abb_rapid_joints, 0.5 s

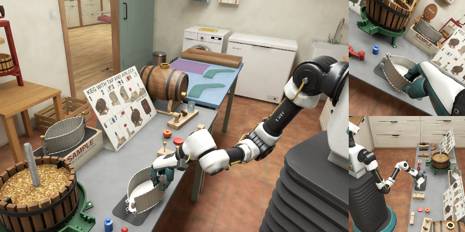R joints -4 20 116 -11 -88 66, 393 -389 77, 9 5 -99, 51 -86 0, 0, tips 15 39 124, 23 54 125, 5 53 125, -10 43 56, -22 42 51. Torso joints 353. Base. Camera 757 106 683, -55 -69 -48, -80 59 8
MoveAbsJ [-4.0,20.3,115.7,-10.9,-88.0,65.7], vmax, fine, tool0;
g_MoveTo 0.0;
Set_thumb [14.8,39.5,123.8];
Set_index [23.5,54.1,125.1];
Set_middle [5.5,53.1,124.8];
Set_ring [-10.3,43.2,55.9];
Set_little [-22.2,42.1,50.6];
Set_torso [353.2];
Set_base [0.0,0.0,0.0];

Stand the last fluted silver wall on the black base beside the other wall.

MoveAbsJ [-4.1,21.5,110.3,-10.1,-82.6,67.3], vmax, fine, tool0;
Set_thumb [15.7,53.9,118.6];
Set_index [21.8,47.0,122.3];
Set_middle [5.1,43.4,119.3];
Set_ring [-10.7,42.6,55.7];
Set_little [-21.8,42.1,50.5];
